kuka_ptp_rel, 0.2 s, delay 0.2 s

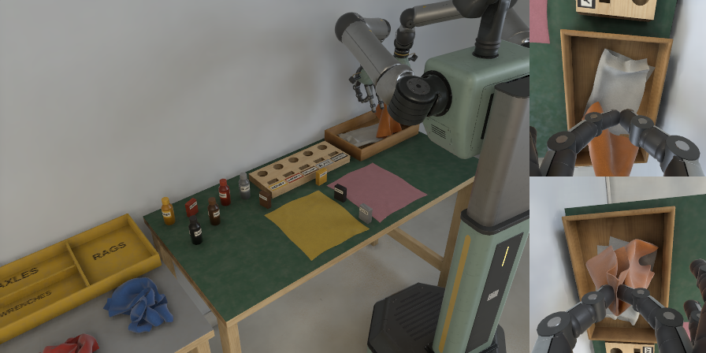R joints 112 28 -120 86 -68 15 -41, 632 -195 221, 12 2 -99, -98 -14 -12, 0, tips 0 -11 146, 23 78 145, 0 5 147, -23 77 145. L joints 112 1 -118 77 -67 20 -6, 604 -6 223, 11 2 -99, 98 14 12, 0, tips 0 10 144, 23 -91 139, 0 -4 144, -23 -90 139. Torso joints 776. Base. Camera -824 1104 1083, 75 -34 -57, -45 -89 -6

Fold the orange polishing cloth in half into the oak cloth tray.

R: PTP_REL {A1 -0.10, A2 -0.15, A3 -0.05, A4 -0.32, A5 0.03, A6 0.10, A7 -0.14}
L: PTP_REL {A1 -0.09, A2 -0.10, A3 -0.10, A4 -0.31, A5 0.03, A6 0.11, A7 -0.18}
L: SET_thumb({thumb_x 0.0, thumb_y -14.4, thumb_z -8.5})
L: SET_index({index_x 0.0, index_y 2.5, index_z 2.4})
L: SET_middle({middle_x 0.0, middle_y 23.1, middle_z -15.1})
L: SET_ring({ring_x 0.0, ring_y 2.5, ring_z 2.2})
